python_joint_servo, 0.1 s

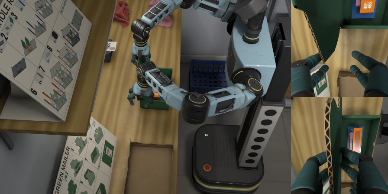R joints 111 12 -107 71 -68 85 57, 537 -33 1005, 3 1 -100, -100 4 -3, 1, tips 19 -9 131, 19 8 132, -19 9 131, -19 -9 131. L joints 112 39 -114 98 97 -72 54, 527 162 951, 18 0 -98, -98 4 -18, 49, tips 19 33 131, 19 -33 131, -19 -33 131, -19 33 131. Torso joints 659. Base. Camera 372 1148 2235, 8 -62 -78, -100 -9 -3
right.servo_j([1.935, 0.213, -1.863, 1.231, -1.188, 1.476, 0.992])
right.gripper.move(0.001)
right.move_thumb(0.019, -0.009, 0.131)
right.move_index(0.019, 0.008, 0.132)
right.move_middle(-0.019, 0.009, 0.131)
right.move_ring(-0.019, -0.009, 0.131)
left.servo_j([1.957, 0.683, -1.989, 1.716, 1.696, -1.264, 0.942])
left.gripper.move(0.049)
left.move_thumb(0.019, 0.033, 0.131)
left.move_index(0.019, -0.033, 0.131)
left.move_middle(-0.019, -0.033, 0.131)
left.move_ring(-0.019, 0.033, 0.131)
torso.move(0.659)
base.move(0.000, 0.000, 0.000)

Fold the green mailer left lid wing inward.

right.gripper.move(0.000)
right.move_thumb(0.019, -0.003, 0.129)
right.move_index(0.019, 0.002, 0.129)
right.move_middle(-0.019, 0.001, 0.129)
right.move_ring(-0.019, -0.002, 0.129)
left.servo_j([1.947, 0.639, -1.975, 1.699, 1.700, -1.264, 0.970])
left.gripper.move(0.050)
left.move_thumb(0.019, 0.034, 0.131)
